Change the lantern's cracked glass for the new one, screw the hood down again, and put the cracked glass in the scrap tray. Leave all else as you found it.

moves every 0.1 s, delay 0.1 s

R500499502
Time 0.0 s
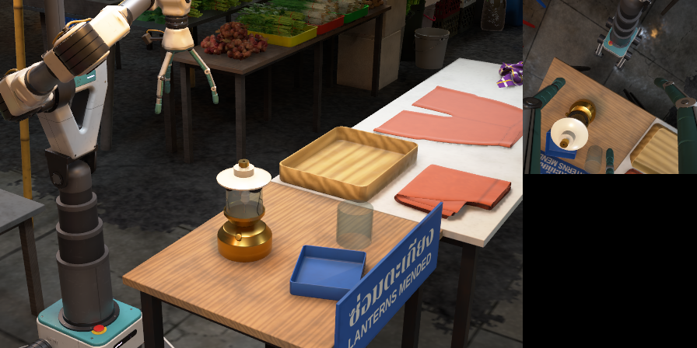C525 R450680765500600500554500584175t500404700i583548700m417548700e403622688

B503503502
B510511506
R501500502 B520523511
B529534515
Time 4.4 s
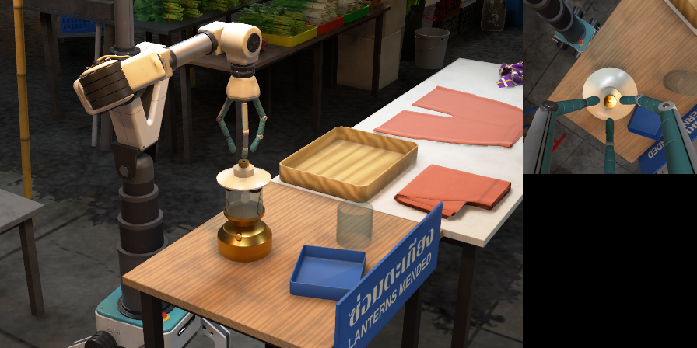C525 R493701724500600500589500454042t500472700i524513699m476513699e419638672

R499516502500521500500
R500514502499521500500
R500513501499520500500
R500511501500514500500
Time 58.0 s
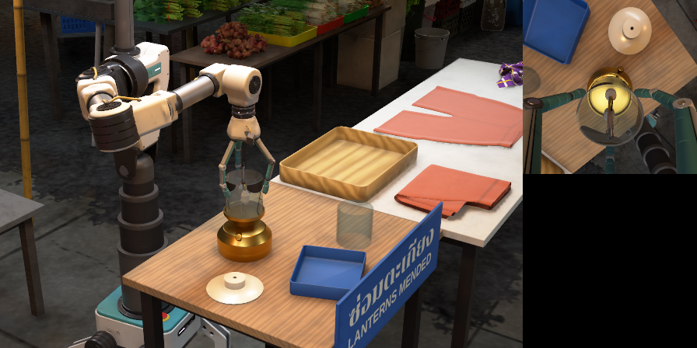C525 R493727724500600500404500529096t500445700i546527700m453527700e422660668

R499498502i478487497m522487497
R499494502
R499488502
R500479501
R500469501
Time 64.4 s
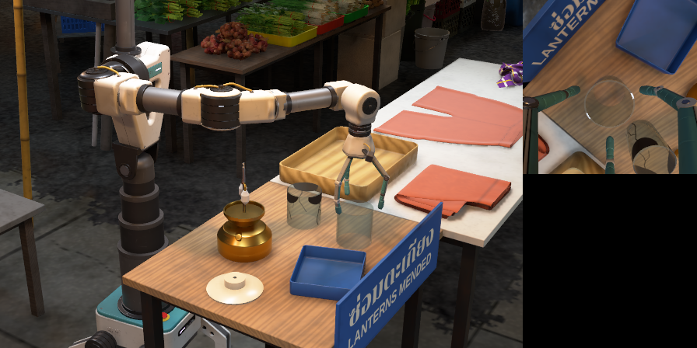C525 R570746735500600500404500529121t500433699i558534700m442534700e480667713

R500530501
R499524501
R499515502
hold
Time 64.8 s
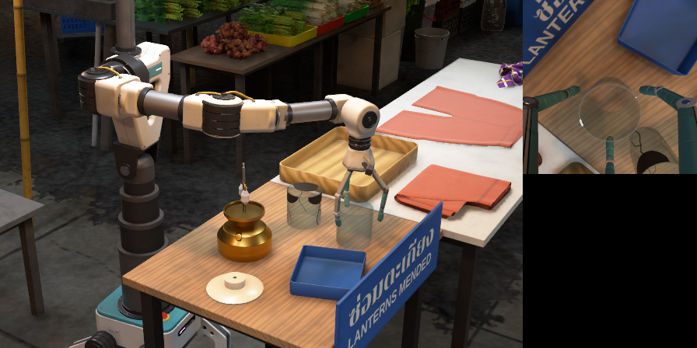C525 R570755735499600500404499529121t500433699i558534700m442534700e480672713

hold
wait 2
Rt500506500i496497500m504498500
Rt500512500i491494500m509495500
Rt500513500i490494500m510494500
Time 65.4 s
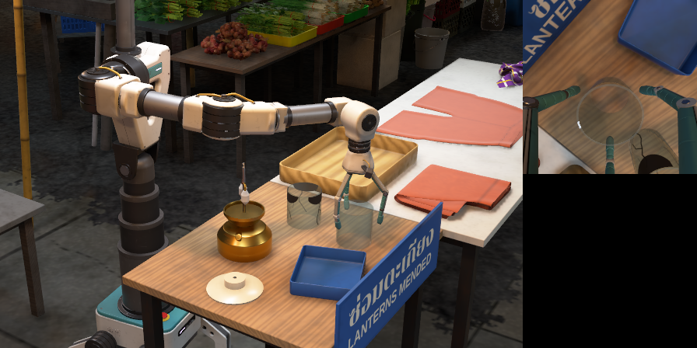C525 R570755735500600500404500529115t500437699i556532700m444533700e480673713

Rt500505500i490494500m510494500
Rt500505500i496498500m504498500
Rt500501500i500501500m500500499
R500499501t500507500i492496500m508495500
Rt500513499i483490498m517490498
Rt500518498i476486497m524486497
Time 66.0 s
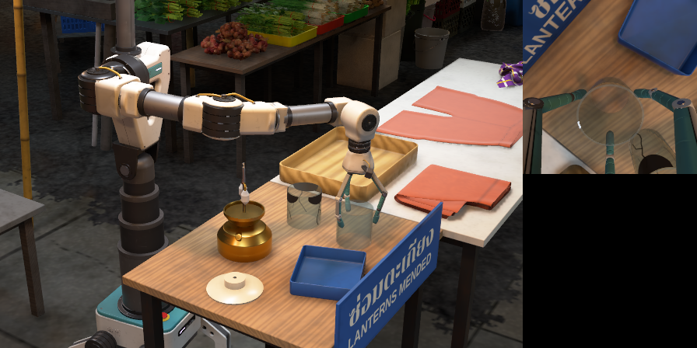C525 R570755735500600500404500529093t500448699i546527700m454527699e480673713

hold
R499494501
R499487501
R498474501e499486499
R497460501e498478498
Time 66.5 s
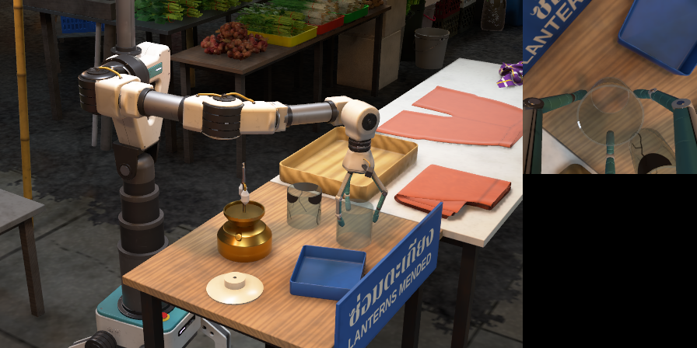C525 R570753735500600500404499529093t500448699i546527700m454527699e480671713

R494447501e496472495
R489438500e494469492
R483432499e489466487
R477430498e485465483
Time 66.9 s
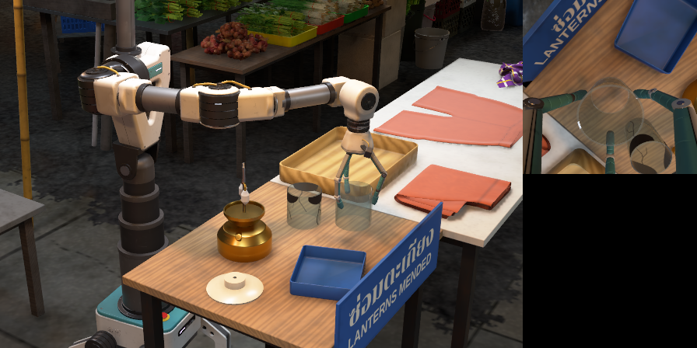C525 R567736735500600500404500529093t500448699i546527700m454527699e478662710

R471432497e479465478
R464435496
R459439495
R454442494
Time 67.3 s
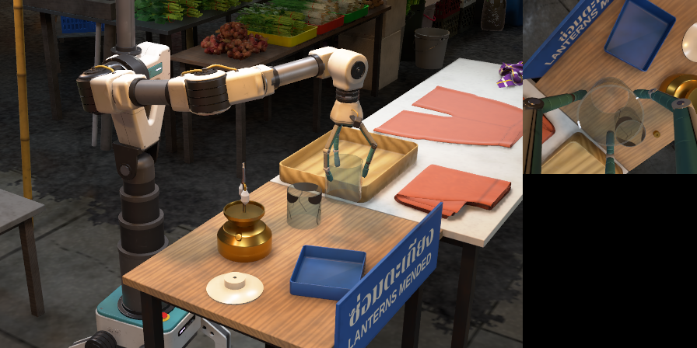C525 R557715733500600500404500529093t500448699i546527700m454527699e470651702

R450446493
R447449492e462474470
R443453492
R440457492
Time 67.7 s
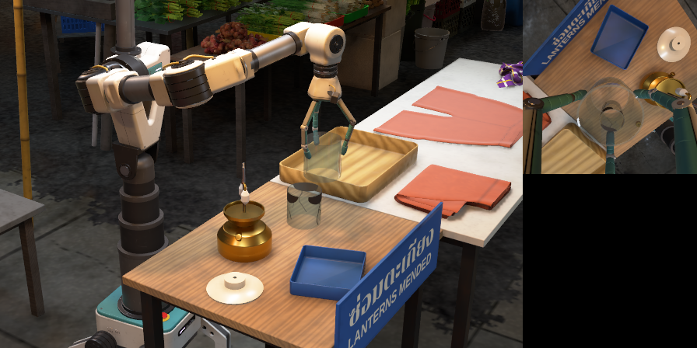C525 R541699731501600500404501529093t500448699i546527700m454527699e458642692

R438462492
R436466491
R434470491e452489472
R432474491e449490473
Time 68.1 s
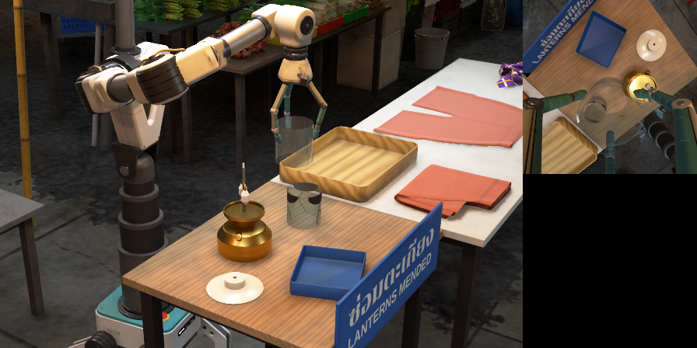C525 R521688728501600500404501529093t500448699i546527700m454527699e444638683

R433480491
R436487491
R445496493
R457506495
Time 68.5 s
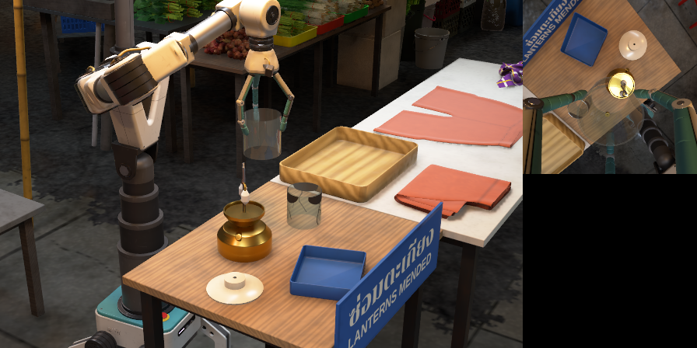C525 R501684725501600500404501529093t500448699i546527700m454527699e428637676

R472510498
R485507500i477487497m523487497
R494503501
hold
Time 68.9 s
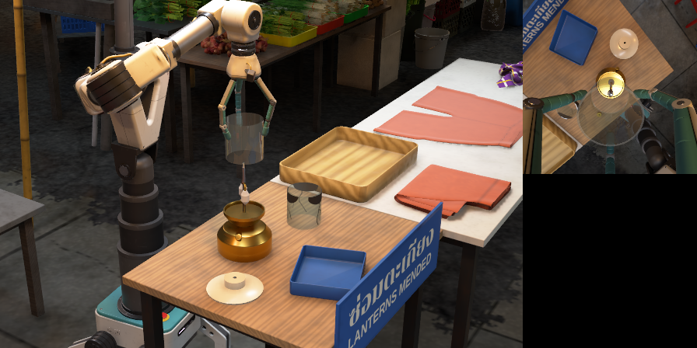C525 R494686724500600500404500529093t500448699i546527700m454528699e423639673

hold
R499510502
R499522502e495510495
R499537502e493516492
R499546502
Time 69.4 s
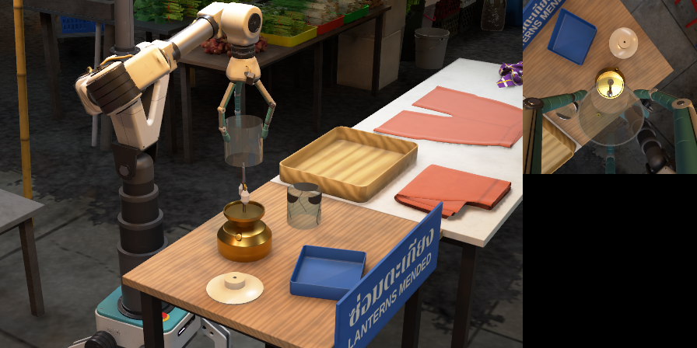C525 R494691724500600500404500529093t500448699i546527700m454528699e422641672

R499552502
R499554502
R499554502
R499552502e496525493
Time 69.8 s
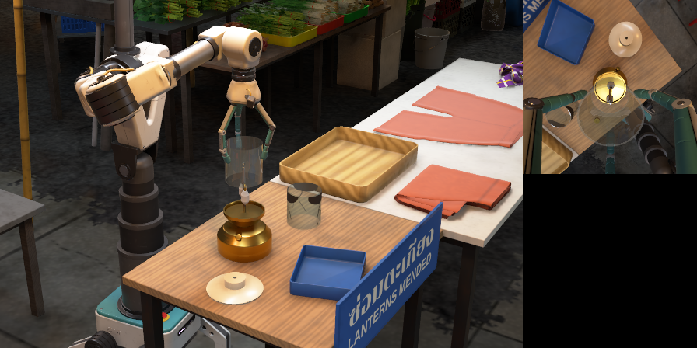C525 R494707724499600500404499529093t500448699i546527700m454528699e422649670

R499545502
R499536502
R499525501
R499517501
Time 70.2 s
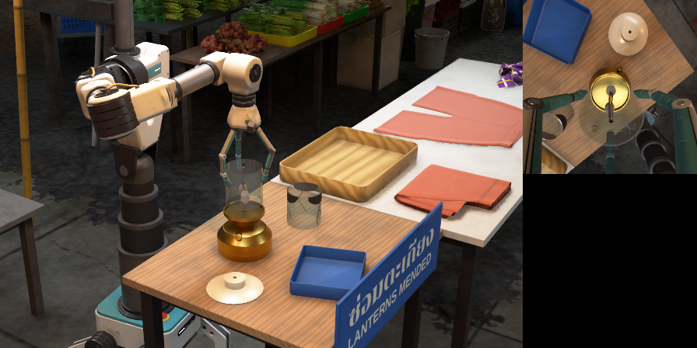C525 R494722724500600500404500529093t500448699i546527700m454528699e422655668

R499513501
R500510502
hold
hold
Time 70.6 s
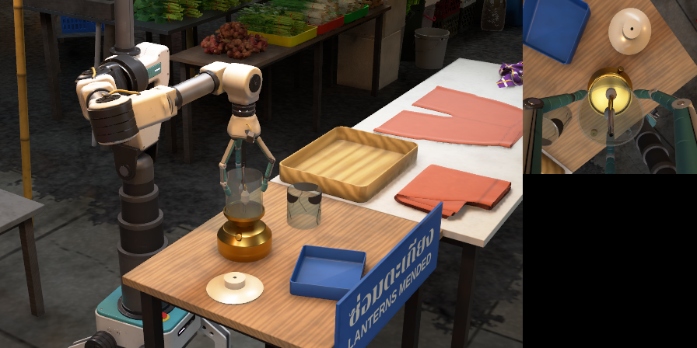C525 R494727724500600500404500529093t500448699i546527700m454528699e422657668

R499500501
hold
R499500501
hold
Rt500512499i483490498m518491498
Rt500504500i494497500m506497500
Rt500499500i501500500m499500500
R499498501t500499500i501501500m499500500
R499496501t500498500i501501500m499501500
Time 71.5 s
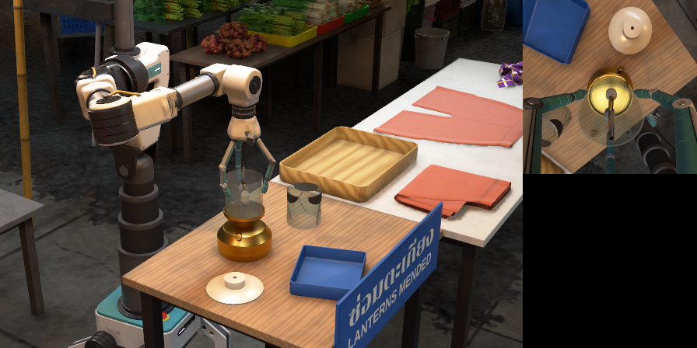C525 R494727724500600500404500529097t500446699i548528699m452529699e422657668

R500485502t500498500i502501500m498501500
R500472502t500494500i504502500m495503500
R500456502t500489500i509505500m491504500e497479503
R499446502t500489500i509505500m491504500
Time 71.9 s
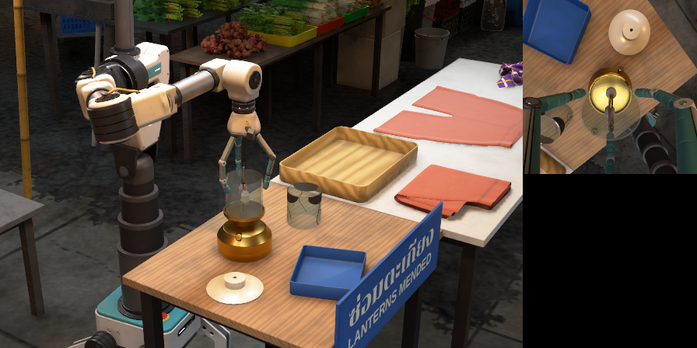C525 R494720724500600500404500529109t500439699i552531700m447532699e422654668

R499443501i506503500
R499446499m498501500
R498456488
R497466475
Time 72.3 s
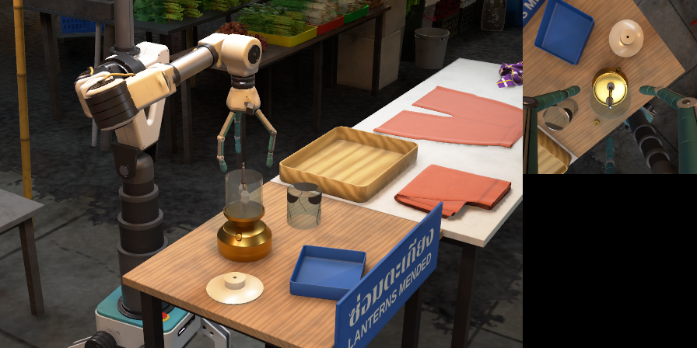C525 R494704723500600500404500529122t500433699i558534700m442534699e421647670

R495478458e474501493
R494488445e468509490
R494501436e465514489
R493513434
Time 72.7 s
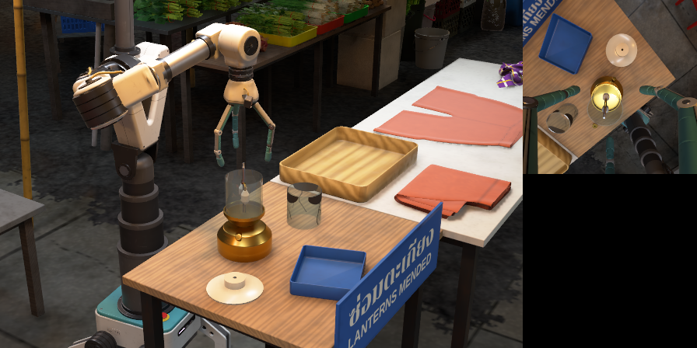C525 R492699708500600501404500529122t500433699i558534700m442534699e413648668

R493527437
R493537443
R494548450
R495555457
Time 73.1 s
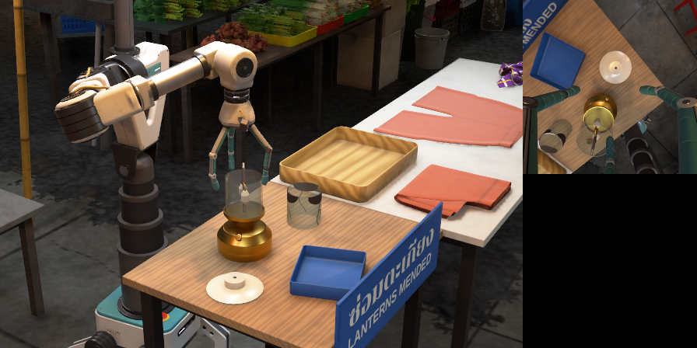C525 R490709689500600501404499529122t500433699i558534700m442534699e403656665

R496561466e480524495
R497565472
R497567479
R497569484
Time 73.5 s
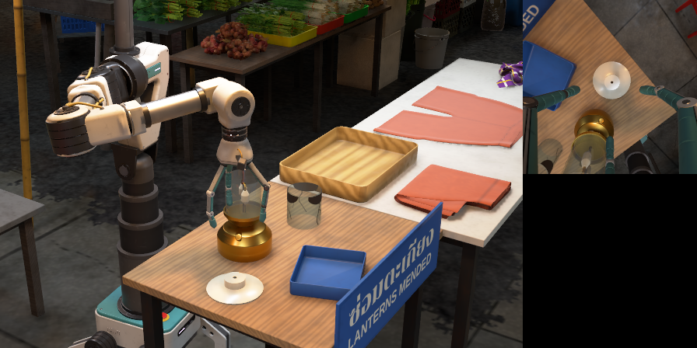C525 R489729678499600501404499529122t500433699i558534700m442534699e399663664

R498569489
R498567493
R499558497e499517500
R499547499e500512500
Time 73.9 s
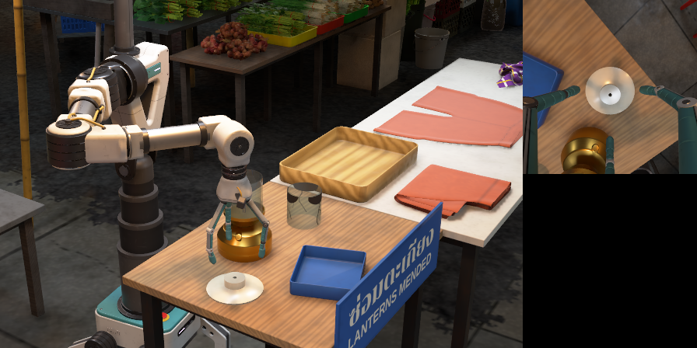C525 R488751675499600501404499529122t500433699i558534700m442534699e398670663

R499530501
hold
hold
hold
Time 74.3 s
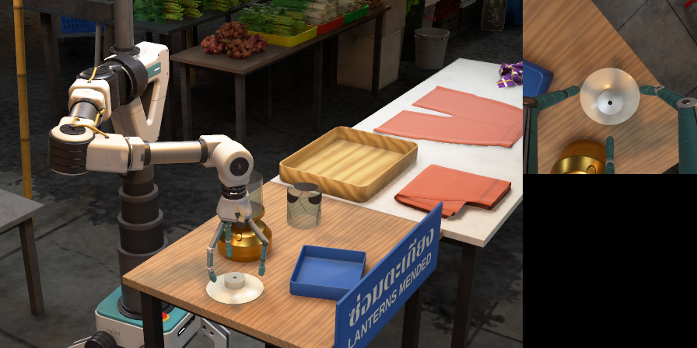C525 R488759675500600500404499529122t500433699i558534700m442534699e398672663

hold
hold
R500508501
R499516502
R499522502
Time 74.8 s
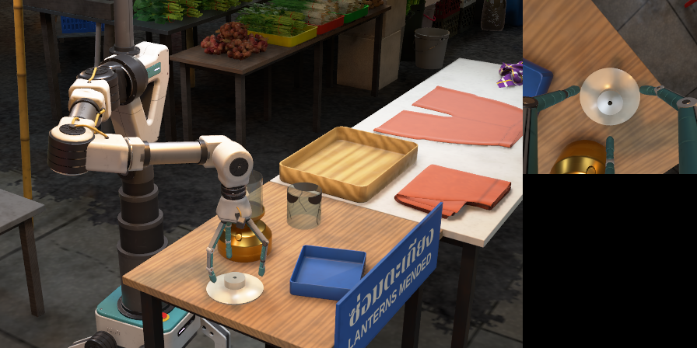C525 R488760675500600500404500529122t500433699i558534700m442534699e398673663

R499521502
R499514501
R500507501
hold
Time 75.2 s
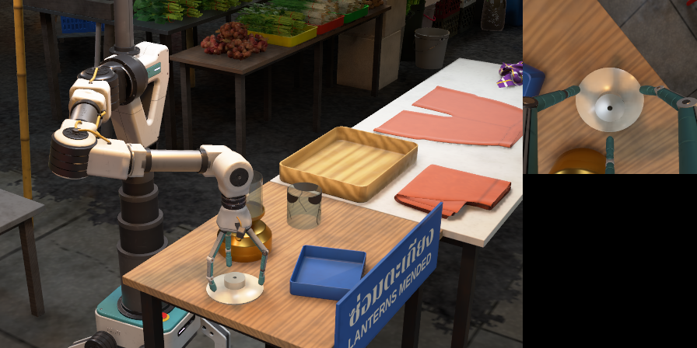C525 R488766675500600500404500529122t500433699i558534700m442534699e399675663

hold
hold
Rt500504501i498499500m502498500
Rt500510501i493496500m507495500
Rt500513500i490494500m511494500
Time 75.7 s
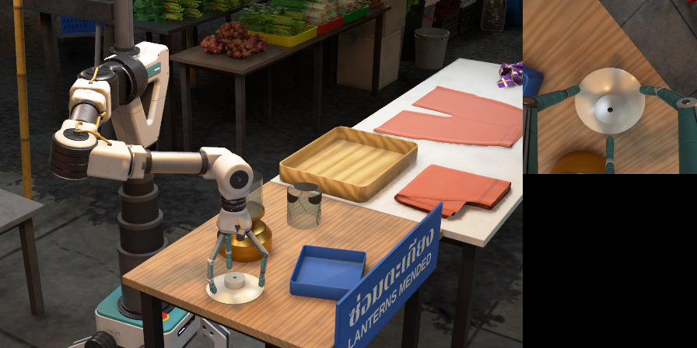C525 R488767675500600500404500529118t500435700i557533700m443533699e399675663

Rt500511500i490494500m511494500
Rt500511500i490494500m511494500
Rt500512500i490494500m511494500
Rt500512500i490494500m510494500
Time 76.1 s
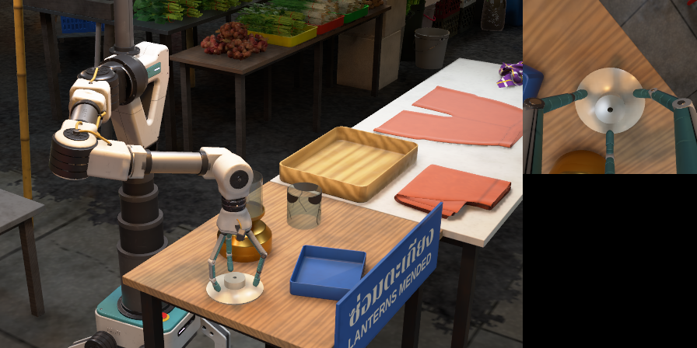C525 R488767675500600500404500529086t500451700i544526700m457525699e399675663

Rt500512500i490494500m510494500
Rt500512500i490494500m510494500
Rt500512500i490494500m510494500
Rt500506500i490494500m504498500
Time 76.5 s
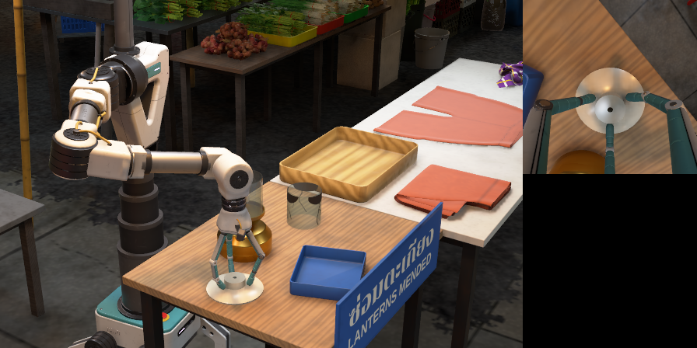C525 R488767675500600500404500529055t500468700i531518700m470517699e399675663

Rt500500499i495497500
Rt500506498i494497498m506496498
Rt500514497i486492496m517490496
Rt500521494i478487492m525485492
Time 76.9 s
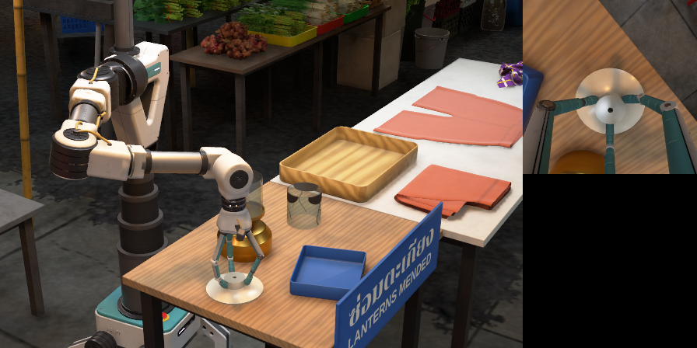C525 R488767675500600500404500529049t500470699i527516700m472516699e399675663

Rt500521495i476485492m526485492
R499497501t500520495
R499490501t500519495m525484492
R499480501
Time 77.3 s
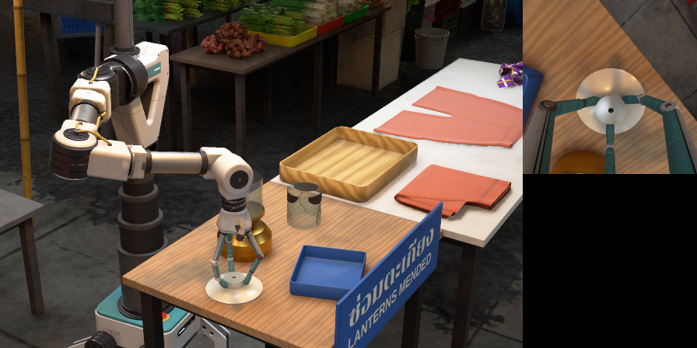C525 R488767675500600500404500529047t500472699i526516699m474516699e399675663

R500465502
R500452503
R500439505
R500431508e498480500
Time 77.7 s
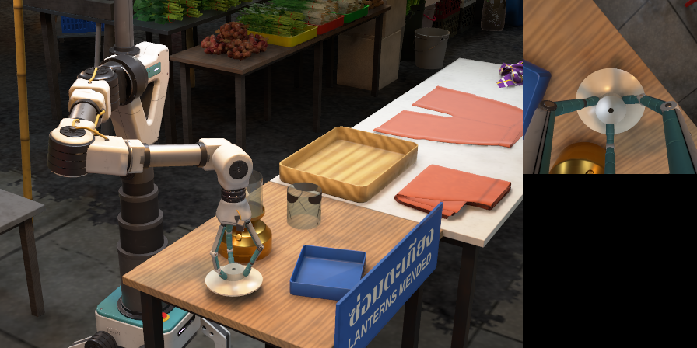C525 R488756675500600500404500529047t500472699i526516699m474516699e397671663

R500426511e499478500
R501425514e503476501
R501425518e506475501
R502426523
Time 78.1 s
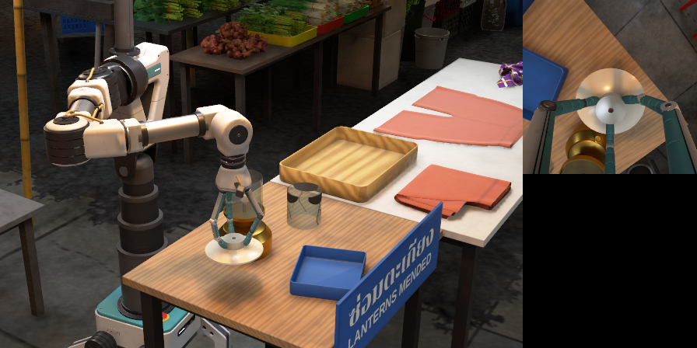C525 R488734678500600500404500529047t500472699i526516699m474516699e398664664

R501428528
R502431532
R503433538
R503437544e521472507
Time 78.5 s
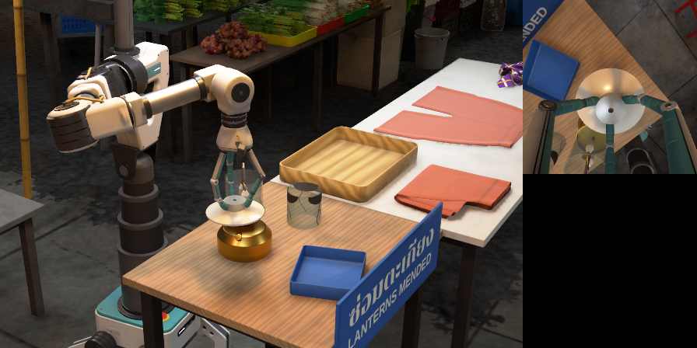C525 R489712686500600500404500529047t500472699i526516699m473516699e403656665

R504443551e523469509
R504450557
R505461562
R505473565
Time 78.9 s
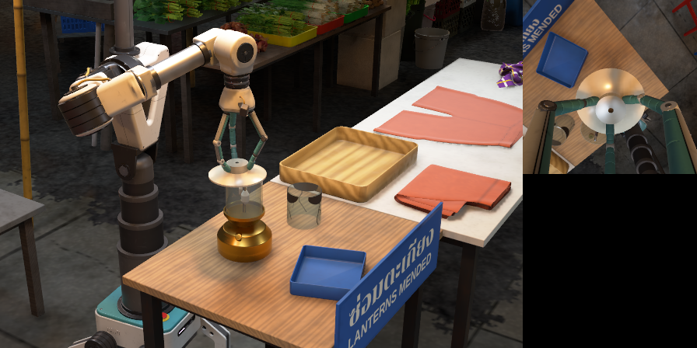C525 R491694701500600500404500529047t500472699i526516699m473516699e412646668

R505490561
R504505553e522492508
R502519539e515501504
R501525526e507506500
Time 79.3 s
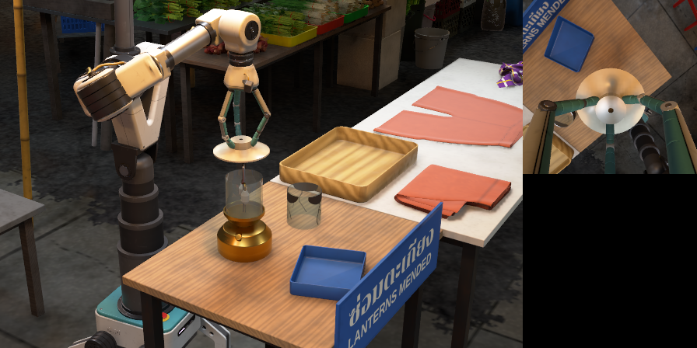C525 R493692720500600500404500529047t500472699i526516699m473516699e420642671

R500521514
hold
hold
R499500502
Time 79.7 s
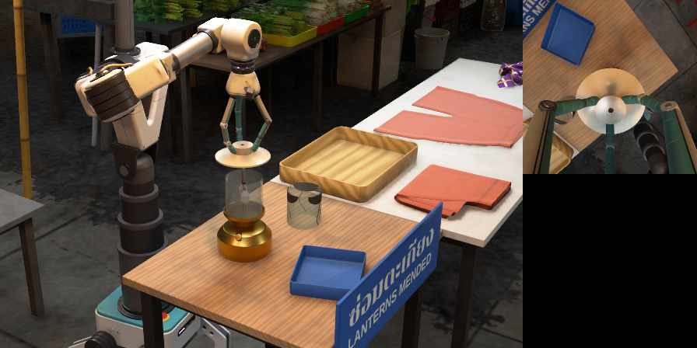C525 R493698724500600500404500529047t500472699i526516699m473516699e422643671

hold
hold
R500507501
R501515501
R501523501
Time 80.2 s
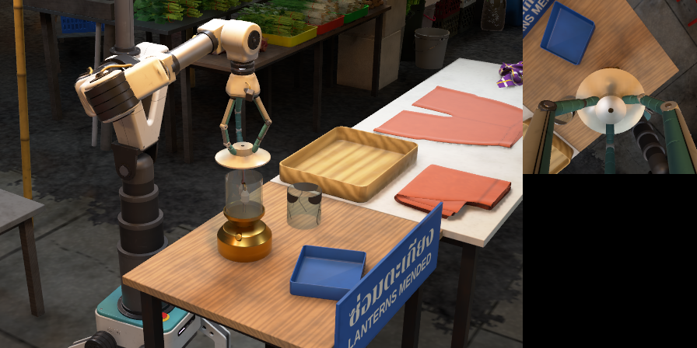C525 R493699724500600500404500529047t500472699i526516699m474516699e422644671

R500527502
R500528502
R499526502
R499522502
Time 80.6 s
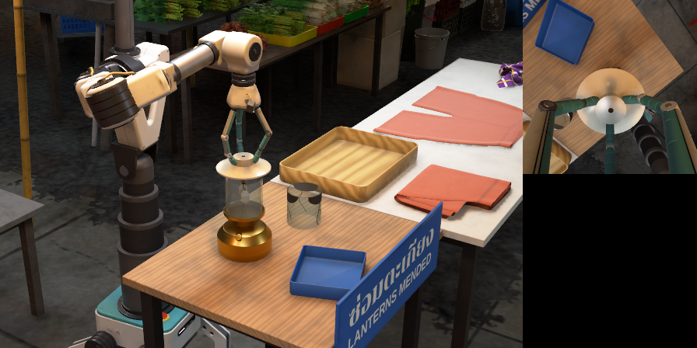C525 R494708724500600500404500529047t500472699i526516699m474516699e422649670

R499516501
R499510501
hold
hold
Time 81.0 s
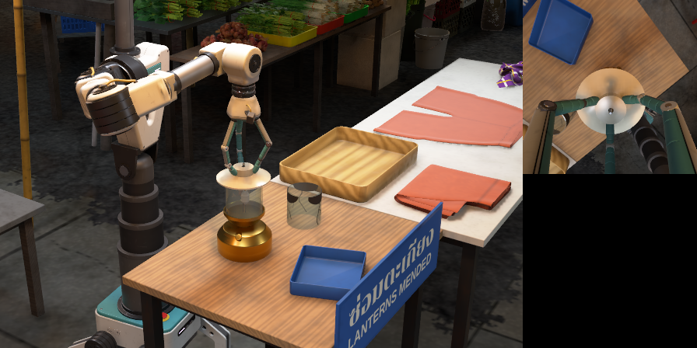C525 R494713724500600500404500529047t500472699i526516699m474516699e422651669

hold
R500499502t500514497i482488494m519487494
Rt500505499i494496498m506496498e498498500
R500498502t500499500i501500500m499500500
R500495502t500499500i501501500m499501500
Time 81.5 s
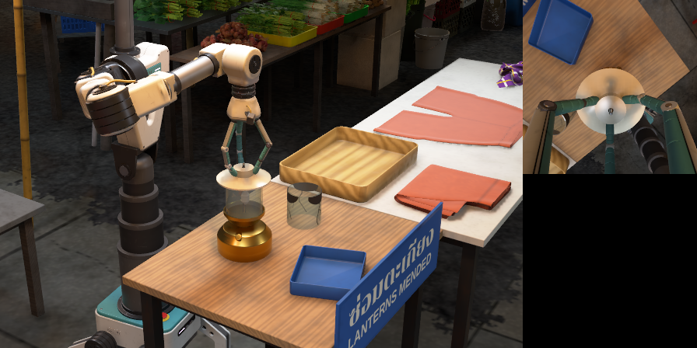C525 R494713724500600500404500529049t500471699i527517699m472516699e422651669

R499485502500497500500t500498500i501501500m499501500
R499474502500495500500t500498500i502501500m499501500
R500466504500493499500t500494500i505502500m496502500
R500464509500492500500t500489500i509505500m491505500
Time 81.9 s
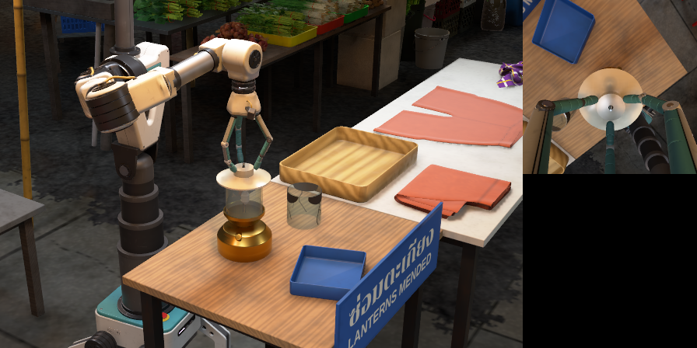C525 R494707724500600500403500525056t500467699i530518699m470518699e422648670

R501470522500492500500t500490500i507504500m492504500e510483508
R502477536499492500500
R503488552499492500500t500498500
R504499563500492500500i501500500
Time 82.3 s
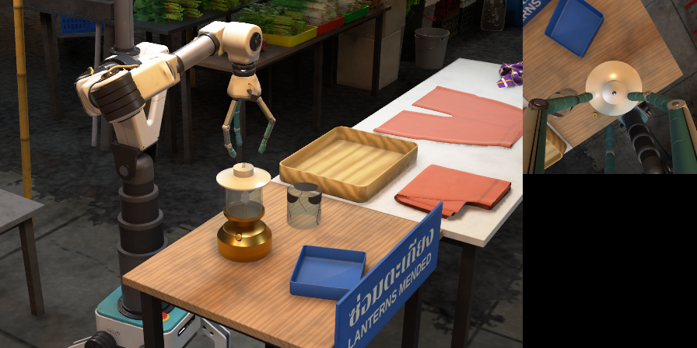C525 R494700733500600500401500516073t500458699i537522699m463522699e428642673

R505512567500491500500e542493522
R505523567500491500500e543498523
R504535561500492500500e541504522
R503544556501492500500
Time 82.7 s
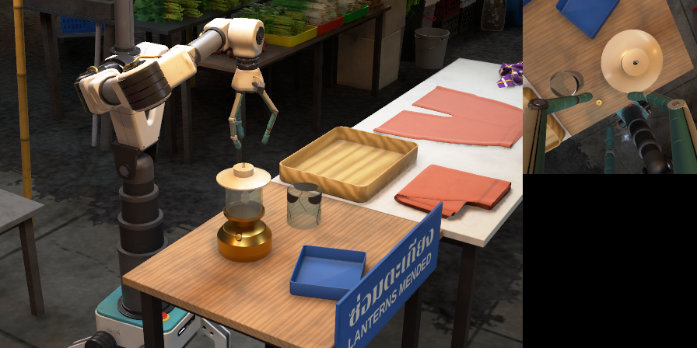C525 R497705753500600499400500507073t500457699i537522699m463522699e443640681

R502552548501492500500
R501558542501492500500
R501562535501492500500
R501565529501491499500e525537511
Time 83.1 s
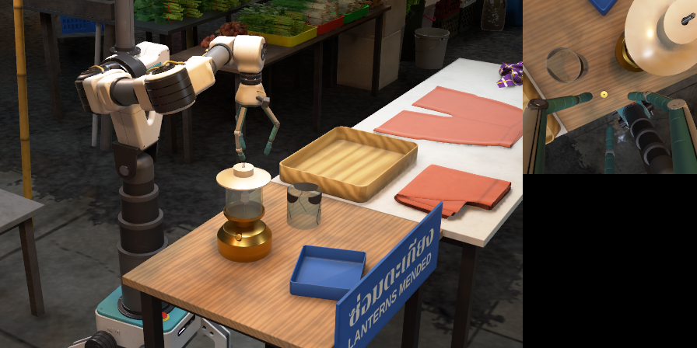C525 R498723767499600500400499498073t500457699i537522699m463522699e455648687

R501568523500491499500e521539508
R500569518500492499500e517539507
R499569513500492500500
R499566510500492500500
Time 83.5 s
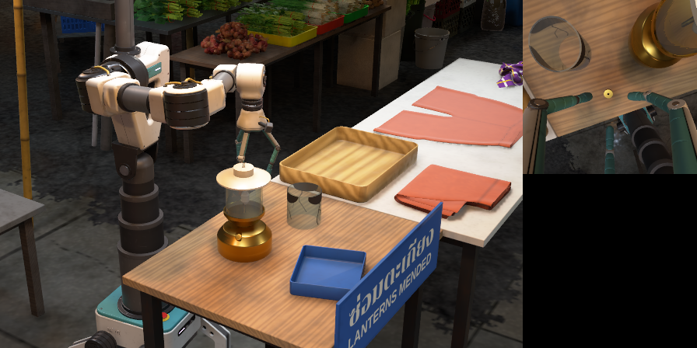C525 R499745773499600500401499489073t500457699i537522699m463522699e462660691

R499558507500491499500
R499547504500492499500
R499530502
hold
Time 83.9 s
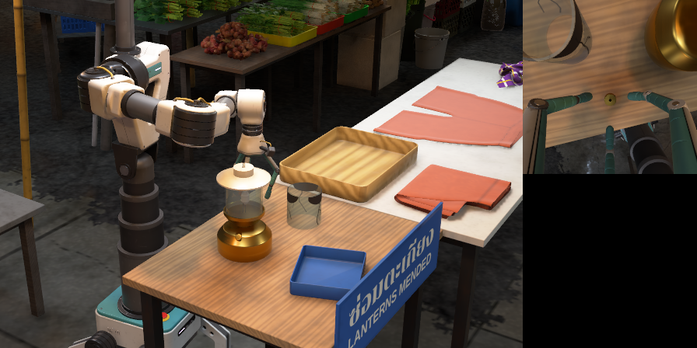C525 R498761774499600500402499481073t500457699i537522699m463522699e464671692

hold
R499501501500499500500
hold
hold
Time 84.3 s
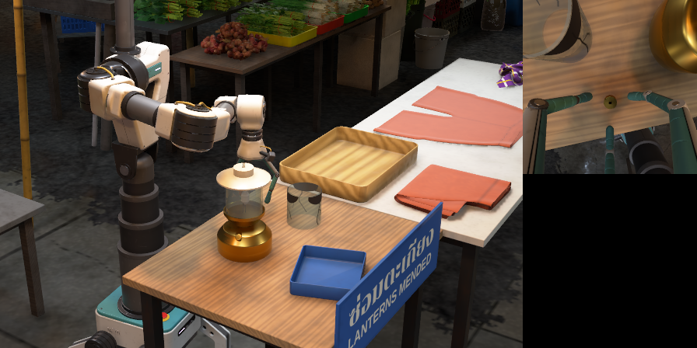C525 R498763774500600500402500479073t500457699i537522699m463522699e464672692

hold
R500508501
R500517501
R499523501
R499521501
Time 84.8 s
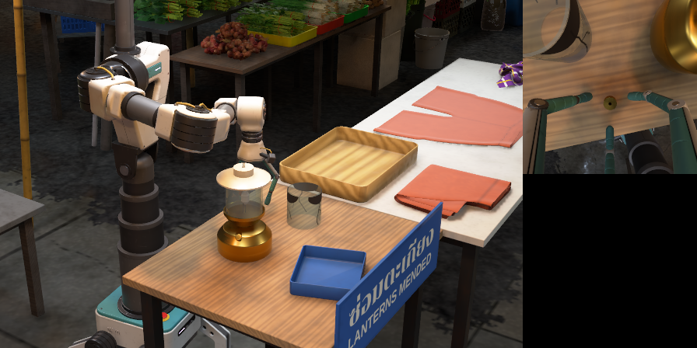C525 R498766774500600500402500479073t500457699i537522699m463522699e464674692

R499514501
hold
hold
R500500502
